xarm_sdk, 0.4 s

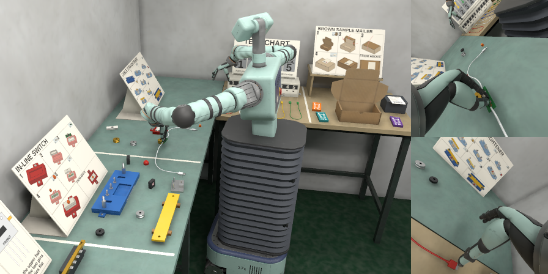R 311 -460 135, 0 0 -100, 100 0 0, 81, tips 13 -10 103, 18 89 104, 3 90 105. L 439 205 44, -7 1 -100, 0 100 1, 2, tips 13 -28 105, 14 -49 106, 5 -37 53. Base. Camera -181 1831 970, 22 -86 -47, -97 -26 3
right.set_servo_cartesian([311.2, -459.6, 134.8, -179.9, 0.0, 90.0])
right.set_gripper_position(850)
right.move_thumb(12.6, -10.3, 103.3)
right.move_index(17.8, 89.0, 104.3)
right.move_middle(3.4, 89.6, 105.3)
left.set_servo_cartesian([438.9, 204.9, 44.0, 179.6, -3.8, -179.8])
left.set_gripper_position(21)
left.move_thumb(12.5, -28.4, 104.7)
left.move_index(13.5, -48.9, 105.8)
left.move_middle(5.4, -37.1, 53.5)
base.move(0.0, 0.0, 0.0)

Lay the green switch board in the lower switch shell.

right.set_servo_cartesian([311.1, -460.0, 134.6, -179.9, 0.0, 90.0])
left.set_servo_cartesian([489.5, 139.5, 47.8, 179.9, -10.2, -181.7])
left.set_gripper_position(0)
left.move_thumb(13.6, -40.3, 101.0)
left.move_index(15.1, -37.7, 101.9)
left.move_middle(5.4, -37.1, 53.2)
base.move(0.1, 0.0, 0.0)
